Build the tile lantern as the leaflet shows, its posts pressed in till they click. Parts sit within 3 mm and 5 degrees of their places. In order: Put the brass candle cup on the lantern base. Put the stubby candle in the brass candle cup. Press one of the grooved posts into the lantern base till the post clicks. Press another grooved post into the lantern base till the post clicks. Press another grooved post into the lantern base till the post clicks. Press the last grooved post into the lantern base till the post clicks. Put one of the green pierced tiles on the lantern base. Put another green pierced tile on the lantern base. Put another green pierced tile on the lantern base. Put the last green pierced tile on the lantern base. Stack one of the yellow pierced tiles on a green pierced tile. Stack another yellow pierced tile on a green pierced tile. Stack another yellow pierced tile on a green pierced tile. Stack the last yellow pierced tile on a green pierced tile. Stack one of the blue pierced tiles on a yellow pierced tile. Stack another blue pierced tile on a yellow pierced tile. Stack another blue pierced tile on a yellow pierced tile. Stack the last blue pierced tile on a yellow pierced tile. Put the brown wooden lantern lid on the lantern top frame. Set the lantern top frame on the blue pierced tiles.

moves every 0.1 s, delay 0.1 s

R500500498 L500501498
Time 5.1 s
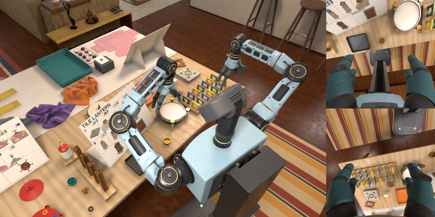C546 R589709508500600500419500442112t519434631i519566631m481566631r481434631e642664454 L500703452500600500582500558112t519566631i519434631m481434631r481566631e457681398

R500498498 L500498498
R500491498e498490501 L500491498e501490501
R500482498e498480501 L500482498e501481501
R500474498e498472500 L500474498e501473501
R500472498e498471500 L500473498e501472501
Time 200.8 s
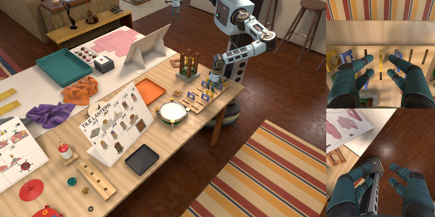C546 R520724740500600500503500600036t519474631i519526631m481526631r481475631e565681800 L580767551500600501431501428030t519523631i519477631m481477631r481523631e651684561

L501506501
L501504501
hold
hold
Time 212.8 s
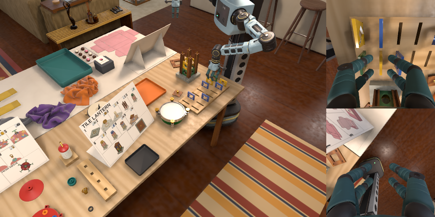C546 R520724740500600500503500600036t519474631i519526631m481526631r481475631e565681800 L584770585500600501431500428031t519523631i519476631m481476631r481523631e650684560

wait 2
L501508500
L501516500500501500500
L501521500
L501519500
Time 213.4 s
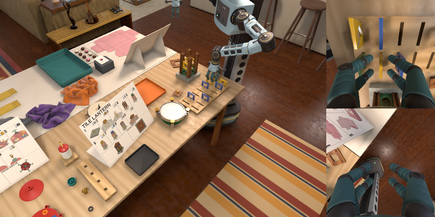C546 R520724740500600500503500600036t519474631i519526631m481526631r481475631e565681800 L584773585500600501431500428031t519523631i519476631m481476631r481523631e649685560

L501512500
hold
hold
hold
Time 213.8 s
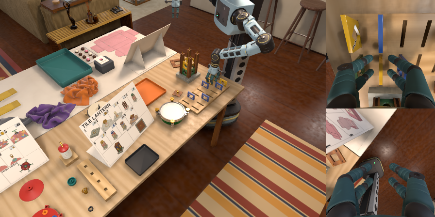C546 R520724740500600500503500600036t519474631i519526631m481526631r481475631e565681800 L584777585500600501430500428031t519523631i519476631m481476631r481523631e647686560

Lm500508500r500492500
Lm500517495r500484495
Lm500518494r500482494
Lm500517493r500483493
Lm500516492r500484492
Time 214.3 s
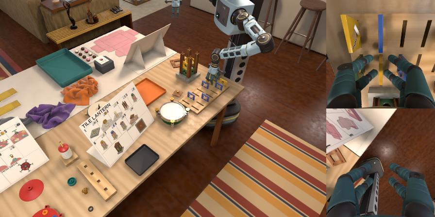C546 R520724740500600500503500600036t519474631i519526631m481526631r481475631e565681800 L584777585500600501430500428031t519523631i519476631m481489628r481511628e647686560

Lm500516491r500484491
hold
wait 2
L501495501
L501491501
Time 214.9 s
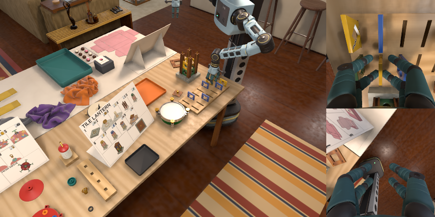C546 R520724740500600500503500600036t519474631i519526631m481526631r481475631e565681800 L584777585500600501430500428031t519523631i519476631m481491627r481509627e647686560

L501487500
L501483500
L501474500
L499463500500502500500e512495503
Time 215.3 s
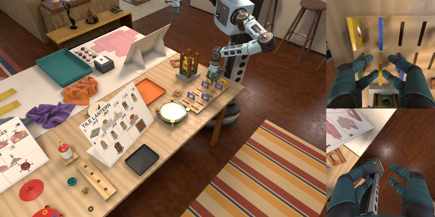C546 R520724740500600500503500600036t519474631i519526631m481526631r481475631e565681800 L584772585500600500430500428031t519523631i519476631m481491627r481509627e649685560

L492451498499510500500e509496502
L482444495499521500500e498500500
L471443496500536500500e484503495
L465445502500548499500
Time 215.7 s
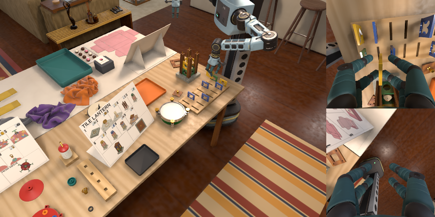C546 R520724740500600500503500600036t519474631i519526631m481526631r481475631e565682800 L581756584499600499421499439031t519523631i519476631m481491627r481509627e652683561

L468443516500555499500
L474438529500556500500
L473436535500554500500
L466439536500552500500
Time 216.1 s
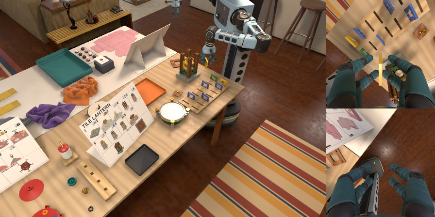C546 R519724740500600500503500600036t519474631i519526631m481526631r481475631e565682800 L570736589500600500400500498031t519523631i519476631m481491627r481509627e642684558

Re500500500 L457452536500549500500e428494504
L453465537500546500500
L456480534500539500500
L463490529500530500500
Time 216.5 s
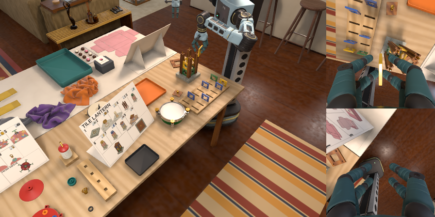C546 R519724740500600500503500600036t519474631i519526631m481526631r481475631e565681800 L555720601500600500415500553031t519523631i519476631m481491627r481509627e619683559

L476499520500519500500
L487505511500511501500
L496508504
L499508501
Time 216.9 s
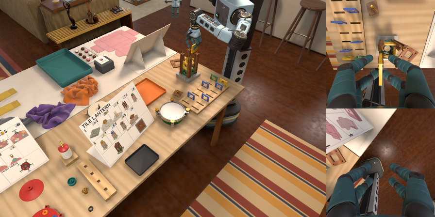C546 R520724740500600500503500600036t519474631i519526631m481526631r481475631e566682800 L546719608500600499429501571031t519523631i519476631m481491627r481509627e605683563

L501506500
L501504500
L501502500
L501501500
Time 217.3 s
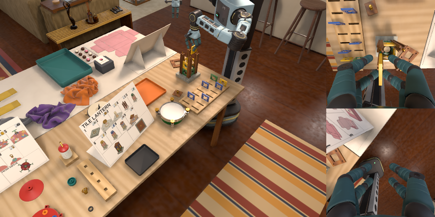C546 R520724740500600500503500600036t519474631i519526631m481526631r481475631e566682800 L546721608500600500430500571031t519523631i519476631m481491627r481509627e605683563

hold
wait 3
L502505499501500500500
L503510499
L503513499
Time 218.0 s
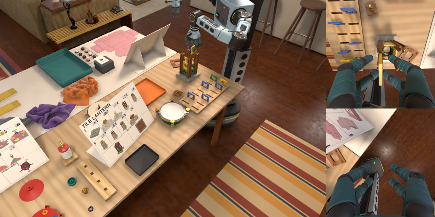C546 R520724740500600500503500600036t519474631i519526631m481526631r481475631e566682800 L546722608500600500430500571031t519523631i519476631m481491627r481509627e606684562

L503513499
L502512500
L502510500
hold
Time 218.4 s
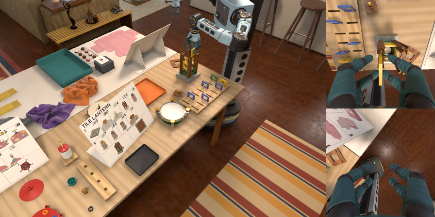C546 R520724740500600500503500600036t519474631i519526631m481526631r481475631e566682800 L547727607500600500430500571031t519523631i519476631m481491627r481509627e607685562

L501502500
hold
hold
L501508500
L501518500
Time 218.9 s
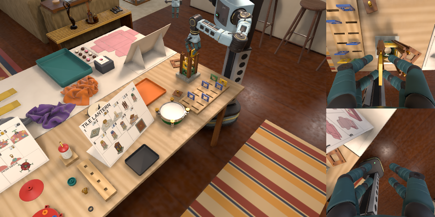C546 R520724740500600500503500600036t519474631i519526631m481526631r481475631e566682800 L547728607500600500430500571031t519523631i519476631m481491627r481509627e607686562

L501529500
L500536500
L501542500
L501542500
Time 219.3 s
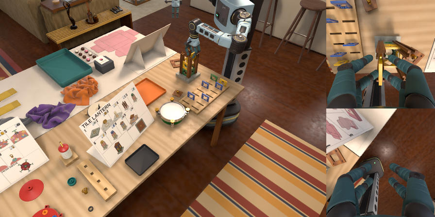C546 R520724740500600500503500600036t519474631i519526631m481526631r481475631e566682800 L546737607500600500430500571031t519523631i519476631m481491627r481509627e608689562

L501535501
L501525501
L501514500e500501500
hold
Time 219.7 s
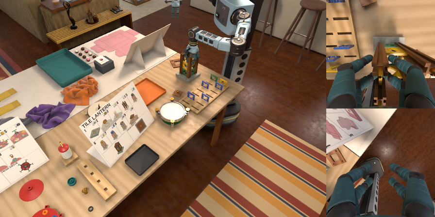C546 R520724740500600500503500600036t519474631i519526631m481526631r481475631e566682800 L546750607500600500430500571031t519523631i519476631m481491627r481509627e608693562

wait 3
Lm500508496r500492496
Lm500500501r500501500
Lt500502500i500498500m500498500r500502500
L501498500t500501500i500501500
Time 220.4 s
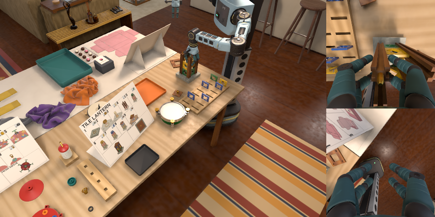C546 R520724740500600500503500600036t519474631i519526631m481526631r481475631e565682800 L546751607500600500430500571031t519523631i519476631m481490628r481511627e608693562

L501490500i500501500
L501479500
L501462500m500494502r500506502
L501450498500498500500t500499500m500491503r500509503
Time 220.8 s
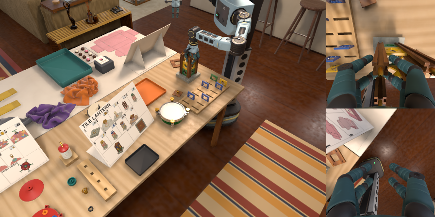C546 R520724740500600500503500600036t519474631i519526631m481526631r481475631e565682800 L546747607500600500430499571032t519525631i519477631m481488627r481511627e608692562

L501448485500491500500m500490503r500510503
L500456468500482499500
L499472448500471499500m500495501r500505501
L499488434500463499500m500497501r500503501
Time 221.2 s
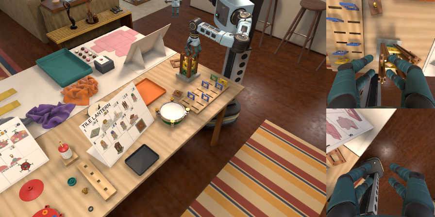C546 R520724740500600499503501600036t519474631i519526631m481526631r481475631e565682800 L546731601500600500421499561031t519524631i519477631m481479630r481521630e610687561

L499504428500457500500
L500518428499454500500
L501532434499453500500
L501545441499453499500
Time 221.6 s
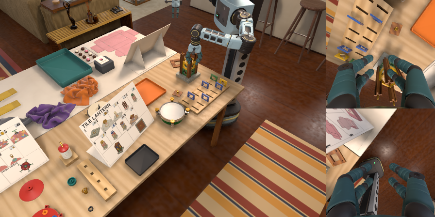C546 R520724740500600500503500600036t519474631i519526631m481526631r481475631e566682800 L546732577500600501401500515031t519524631i519477631m481477631r481523631e619686559

L502553446499454500500
L501556449499454500500
L502553453498457500500
L502548458498461500500e496509502
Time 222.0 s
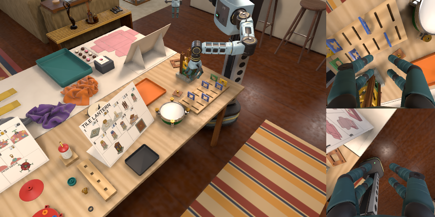C546 R520724740500600500503500600036t519474631i519526631m481526631r481475631e566682800 L546750558501600502408501461031t519524631i519477631m481477631r481523631e622690558

L502541466498469501500e495508502
L502534474498476501500e494507502
L502525484499485501500e493506501
L501518492499492501500
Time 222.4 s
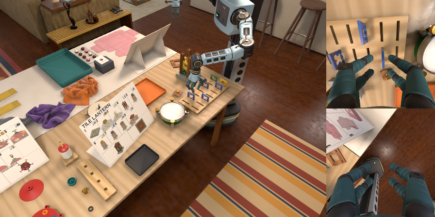C546 R520724740500600500503500600036t519474631i519526631m481526631r481475631e566681800 L547764546500600501428501430031t519524631i519477631m481477631r481523631e621693559

L501512498
L501509500
L501506501
L500504501
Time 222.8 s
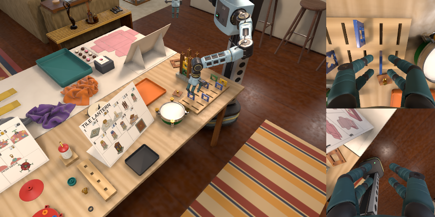C546 R520724740500600500503500600036t519474631i519526631m481526631r481475631e565682800 L547769545500600500431500427031t519524631i519477631m481477631r481523631e620694559

hold
L501501500
hold
hold
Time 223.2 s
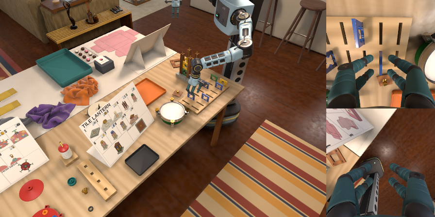C546 R520724740500600500503500600036t519474631i519526631m481526631r481475631e565682800 L546769545500600500431500427031t519524631i519477631m481477631r481523631e619694559

hold
hold
L501508501500501500500
L501516501
L501521501
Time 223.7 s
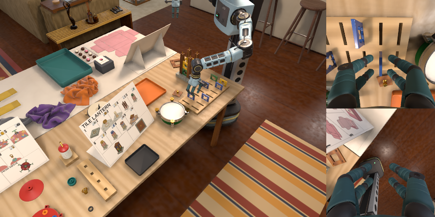C546 R520724740500600500503500600036t519474631i519526631m481526631r481475631e565682800 L547771545500600500431500428031t519524631i519477631m481477631r481523631e619694559

L501519500500501500500
L501512501
hold
hold
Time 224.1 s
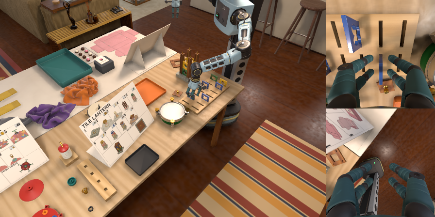C546 R520724740500600500503500600036t519474631i519526631m481526631r481475631e565682800 L547777545500600500430500428031t519524631i519477631m481477631r481523631e618697560

hold
Lm500508500r500492500
Lm500517495r500483495
Lm500518494r500482494
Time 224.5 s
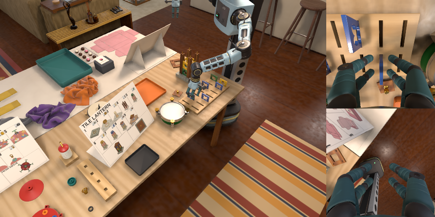C546 R520724740500600500503500600036t519474631i519526631m481526631r481475631e565682800 L547777545500600500430500428031t519524631i519477631m481480631r481520631e618697560

Lm500517493r500483493
Lm500517491r500484491
Lr500484491
hold
hold
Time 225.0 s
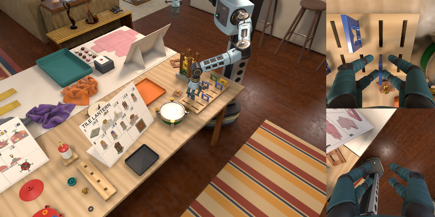C546 R520724740500600500503500600036t519474631i519526631m481526631r481475631e565682800 L547777545500600500430500428031t519524631i519477631m481491628r481509627e618697560

hold
L501495500
L501491500
L501487500
L501484501
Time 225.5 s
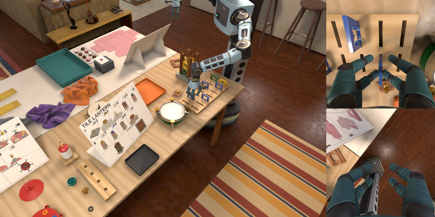C546 R520724740500600500503500600036t519474631i519526631m481526631r481475631e565682800 L547776545500600500430500428031t519524631i519477631m481491628r481509627e618696560

L501477501
L500468502
L501454508
L502443518
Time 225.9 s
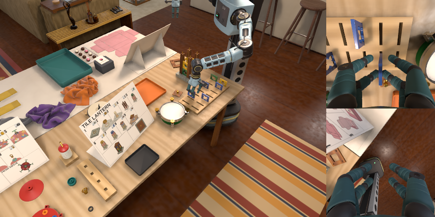C546 R520724740500600500503500600036t519474631i519526631m481526631r481475631e565682800 L547769545500600500430500428031t519524631i519477631m481491628r481509627e620694559

L504439533
L505441545
L506444553
L506445556500501499500
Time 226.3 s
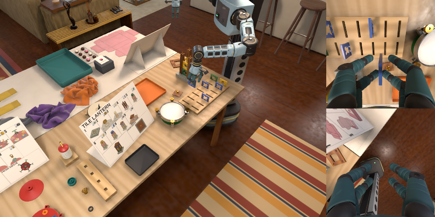C546 R520724740500600500503500600036t519474631i519526631m481526631r481475631e565682800 L547749554499600500430499428031t519524631i519477631m481491628r481509627e624689558

L506446556
L507447557
L507452560e482489501
L508459565e478488505
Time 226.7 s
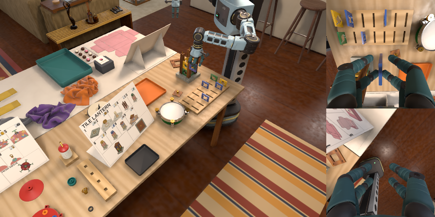C546 R520724740500600500503500600036t519474631i519526631m481526631r481475631e565682800 L549730573499600499430498429031t519524631i519477631m481491628r481509627e624686558

L508471570501501499500
L508483574
L508492572
L507496566
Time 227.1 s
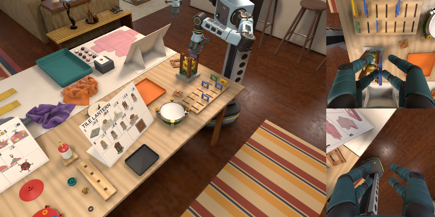C546 R520724740500600500503500600036t519474631i519526631m481526631r481475631e565682800 L551719596499600498429498429031t519524631i519477631m481491628r481509627e615683559

L507498556
L506499545
L505503529
L503507516
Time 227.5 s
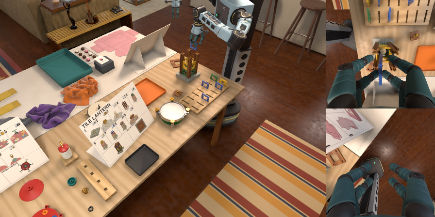C546 R520724740500600500503500600036t519474631i519526631m481526631r481475631e565682800 L552718617500600499429499429031t519524631i519477631m481491628r481509627e603682563

L502509506
L502508502
L501506500
L501504500
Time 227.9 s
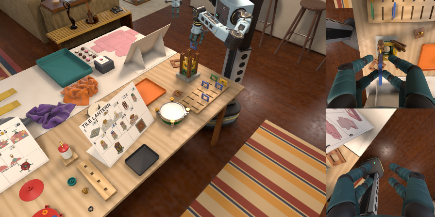C546 R520724740500600500503500600036t519474631i519526631m481526631r481475631e565682800 L553721621500600499429500430031t519524631i519477631m481491628r481509627e601683564

hold
hold
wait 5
L502500499
hold
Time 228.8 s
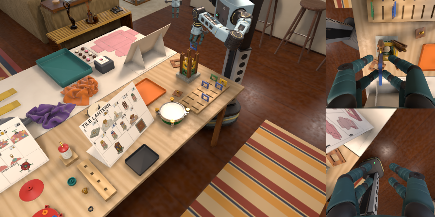C546 R520724740500600500503500600036t519474631i519526631m481526631r481475631e565682800 L553722621500600500429500430031t519524631i519477631m481491628r481509627e601683564

hold
hold
L502505500500501500500
L503509500
L503513500
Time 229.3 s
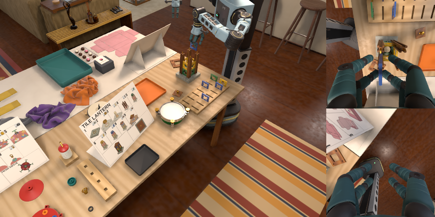C546 R520724740500600500503500600036t519474631i519526631m481526631r481475631e565682800 L553722621500600500429500430031t519524631i519477631m481491628r481509627e602684564

L503513500
L502511500
L502509500
L501505500
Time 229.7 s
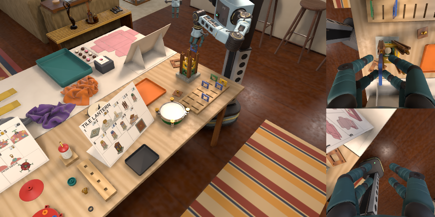C546 R520724740500600500503500600036t519474631i519526631m481526631r481475631e565682800 L553727621500600500428500430031t519524631i519477631m481491628r481509627e602685564

hold
hold
hold
L501508499
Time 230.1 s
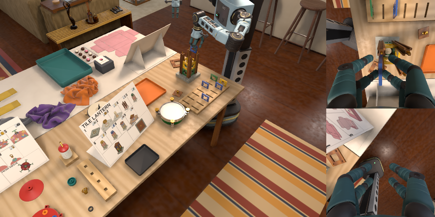C546 R520724740500600500503500600036t519474631i519526631m481526631r481475631e565682800 L553728621500600500428500430031t519524631i519477631m481491628r481509627e602686564

L501517499501501500500
L501527499
L500532498
L501529499e503507499
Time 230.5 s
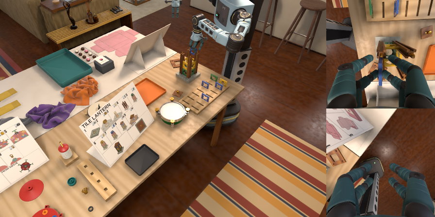C546 R520724740500600500503500600036t519474631i519526631m481526631r481475631e565682800 L553735621501600500428501431031t519524631i519477631m481491628r481509627e603688564

L501522499
L502513499
hold
hold
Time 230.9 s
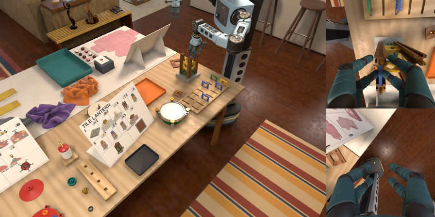C546 R520724740500600500503500600036t519474631i519526631m481526631r481475631e565682800 L553742620500600500428501431031t519524631i519477631m481491627r481509627e604690563

hold
Lm500512494r500488494
Lm500504498r500496498
Lt500501500i500499500m500499500r500501500
L501498499m500498500r500502500
L501490499i500501500
L502479498i500501500
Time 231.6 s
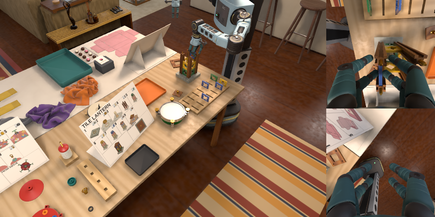C546 R520724740500600500503500600036t519474631i519526631m481526631r481475631e566682800 L553742620500600500428501431032t519524631i519476631m481489628r481512627e604690563

L504467490
L506462477500499500500m500497501r500503501
L510471456t500499500i500499500m500492502r500508502
L513485437500499500500m500490503r500509503
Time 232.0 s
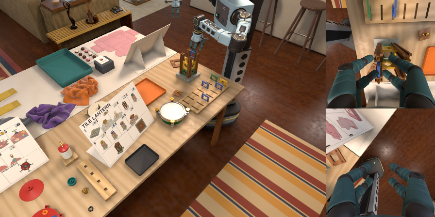C546 R519724740500600499503501600036t519474631i519526631m481526631r481475631e565682800 L554731616500600501428500430031t519525631i519477631m481487628r481513628e607687562

L516497425500499500500r500508502
L517505422m500494502r500506502
L517516425499499500500
L516527428
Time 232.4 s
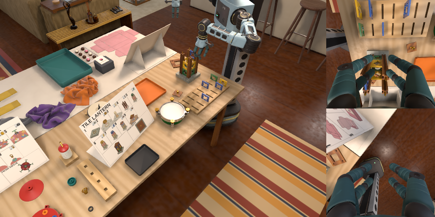C546 R520724740500600499503501600036t519474631i519526631m481526631r481475631e566682800 L559730591500600501429501430031t519524631i519476631m481478631r481521630e626685558

L515538433499499500500
L515545435499499500500
L515549437499498500500
L515550438r500501500
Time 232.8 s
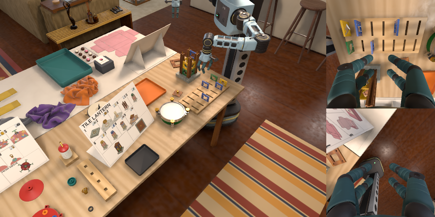C546 R520724740500600499503501600036t519474631i519526631m481526631r481475631e565682800 L564743568500600502430501429031t519524631i519476631m481477631r481523631e640685558

L514547442
L512543447498499500500
L511537456
L508531465
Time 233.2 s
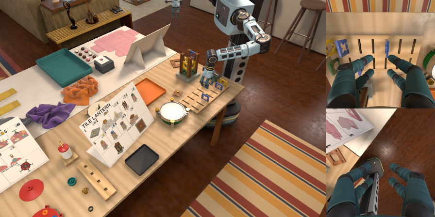C546 R520724740500600500503500600036t519474631i519526631m481526631r481475631e565682800 L569759548501600502431502428031t519524631i519476631m481477631r481524631e643686559

L506524478
L504518489
L502512497
L501509500
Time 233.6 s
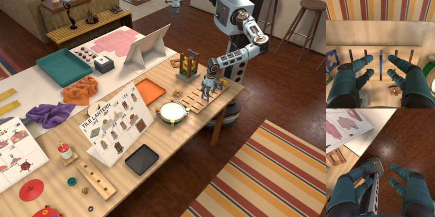C546 R520724740500600500503500600036t519474631i519526631m481526631r481475631e565682800 L571767541500600501431501428031t519524631i519476631m481477631r481524631e641687558

L501506501
L501504501
L501502500
L501501500
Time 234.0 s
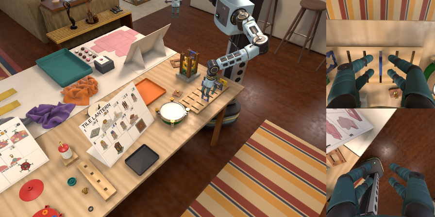C546 R520724740500600500503500600036t519474631i519526631m481526631r481475631e565682800 L571769541500600500431500428031t519524631i519476631m481477631r481524631e640688558

hold
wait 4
L500499502
hold
hold
